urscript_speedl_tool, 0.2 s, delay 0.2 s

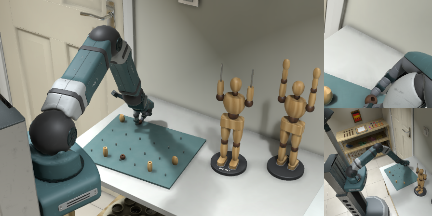R -80 1170 1744, -21 96 18, 64 0 77, 7, tips 15 29 124, 16 59 125, 7 44 72. Camera 1194, 0 54 84, 100 0 0

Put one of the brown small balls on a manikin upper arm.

speedl(in_tool([0.009, 0.001, -0.035, 0.00, 0.00, 0.00]), a=5)
rq_move(255)
set_thumb([0.002, -0.005, -0.001])
set_index([0.000, 0.000, 0.000])
set_middle([0.000, 0.000, -0.006])
